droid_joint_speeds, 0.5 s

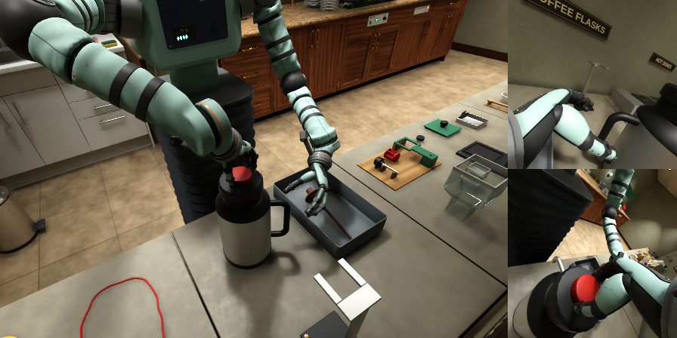R joints 89 45 -107 80 -49 62 70, 449 -101 1053, 1 -1 -100, -43 90 -1, 44, tips 15 11 105, 16 69 105, 3 67 105. L joints 20 13 -23 71 91 -37 15, 501 27 944, -2 -91 -42, -100 3 0, 76, tips 12 5 104, 18 -84 105, 3 -84 105. Torso joints 413. Base. Camera 872 -313 1453, -67 39 -63, 53 84 -5

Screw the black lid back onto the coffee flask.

[0.73, -0.09, -1.07, 0.87, 0.78, -2.26, 2.45, 0.64, 0.000, 0.000, 0.000, 0.000, 0.000, 0.000, 0.000, 0.000, 0.000, 0.00, 0.00, 0.00, 0.00, 0.01, 0.00, 0.00, 0.05, 0.000, 0.000, 0.000, 0.000, 0.000, 0.000, 0.000, 0.000, 0.000, -0.002, 0.000, 0.000, 0.000]
